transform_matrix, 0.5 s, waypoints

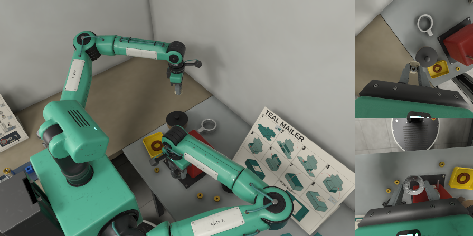R 369 -39 143, -1 0 -100, -12 99 0, 56. L 598 259 220, 1 0 -100, -70 -71 -1, 22. Base. Camera 62 -536 1142, 36 55 -76, 80 -59 -5
right matrix: -0.993 -0.116 -0.007 0.369 -0.116 0.993 -0.003 -0.039 0.007 -0.002 -1.000 0.143; gripper: 0.056
left matrix: 0.712 -0.703 0.007 0.598 -0.703 -0.712 0.001 0.259 0.004 -0.006 -1.000 0.220; gripper: 0.022
base: 0.000 0.000 0.000

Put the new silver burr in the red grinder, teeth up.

right matrix: -0.976 -0.219 0.000 0.456 -0.219 0.976 -0.002 0.007 0.001 -0.002 -1.000 0.203; gripper: 0.046
left matrix: 0.712 -0.702 0.007 0.598 -0.702 -0.712 0.001 0.259 0.004 -0.006 -1.000 0.220; gripper: 0.017
